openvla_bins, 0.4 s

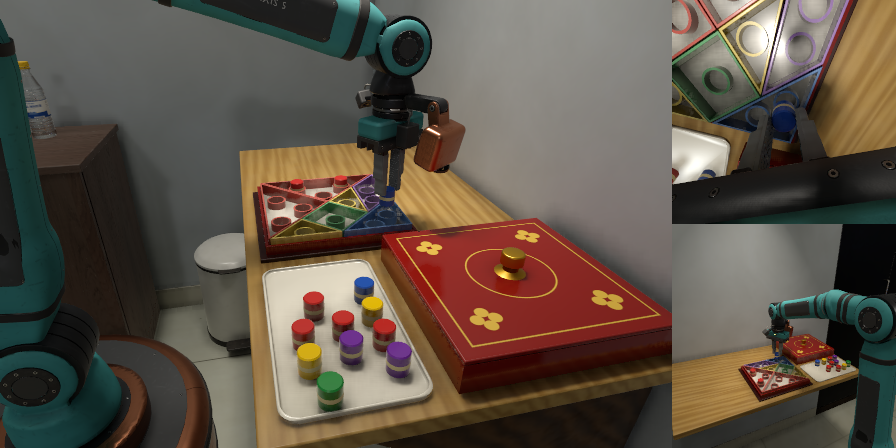R 89 -67 738, 0 89 46, 74 -31 60, 26. Camera 366, 0 -89 -46

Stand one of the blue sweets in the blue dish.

128 128 128 128 128 128 53
